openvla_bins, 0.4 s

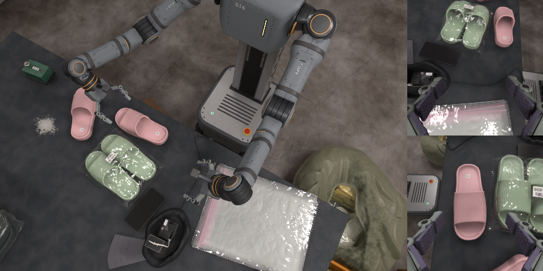R -324 -95 1252, 53 60 60, -52 79 -32, 106. L -36 147 1078, -57 -1 82, 37 -90 24, 106. Camera 1250, 0 -36 -93

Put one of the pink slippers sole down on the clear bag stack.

132 126 135 131 123 123 254 137 130 133 116 134 143 255
